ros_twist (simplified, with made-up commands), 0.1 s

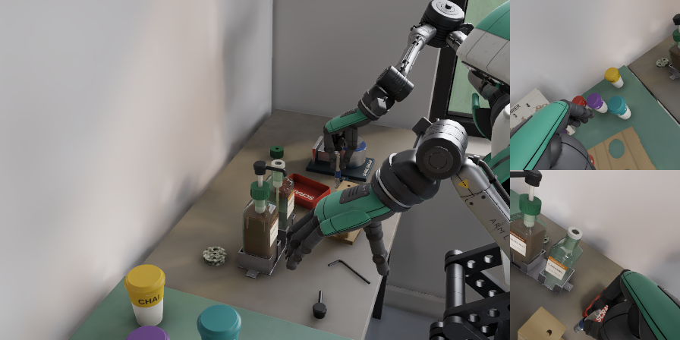R 446 -64 160, 0 14 -99, 100 -3 -1, 0, tips 15 35 125, 16 53 126, 7 43 66, -10 41 60, -21 41 54. L 361 473 317, 0 0 -100, -100 0 0, 96, tips 15 12 123, 21 -106 124, 4 -106 125, -13 -107 122, -28 -104 102. Base. Camera 294 1093 818, 25 -83 -51, -96 -29 0

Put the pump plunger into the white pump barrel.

right_twist: {linear: {x: 0.157, y: 0.035, z: 0.175}, angular: {x: -0.01, y: 0.01, z: 0.64}}
right_gripper: {position: 0.000}
right_thumb: {thumb_x: 0.000, thumb_y: 0.000, thumb_z: 0.000}
right_index: {index_x: 0.000, index_y: 0.000, index_z: 0.000}
right_middle: {middle_x: 0.000, middle_y: 0.000, middle_z: 0.000}
right_ring: {ring_x: 0.000, ring_y: 0.000, ring_z: 0.000}
right_little: {little_x: 0.000, little_y: 0.000, little_z: 0.000}
left_twist: {linear: {x: 0.000, y: 0.000, z: 0.000}, angular: {x: 0.00, y: 0.00, z: 0.00}}
left_gripper: {position: 0.096}
left_thumb: {thumb_x: 0.000, thumb_y: 0.000, thumb_z: 0.000}
left_index: {index_x: 0.000, index_y: 0.000, index_z: 0.000}
left_middle: {middle_x: 0.000, middle_y: 0.000, middle_z: 0.000}
left_ring: {ring_x: 0.000, ring_y: 0.000, ring_z: 0.000}
left_little: {little_x: 0.000, little_y: 0.000, little_z: 0.000}
cmd_vel: {linear: {x: 0.000, y: 0.000}, angular: {z: 0.00}}
